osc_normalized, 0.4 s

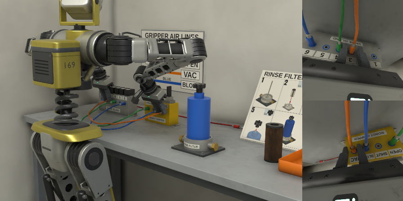R 439 -38 71, 57 1 -82, 0 100 1, 25. L 443 345 71, 33 0 -94, 0 100 0, 27. Base. Camera -928 -1358 475, 69 70 -18, 71 -70 0

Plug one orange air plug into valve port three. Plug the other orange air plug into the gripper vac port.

[-0.028, -0.019, 0.151, 0.001, -0.001, -0.010, 0.52, -0.039, 0.005, 0.152, 0.004, -0.004, 0.027, 0.59, 0.000, 0.000, 0.000]
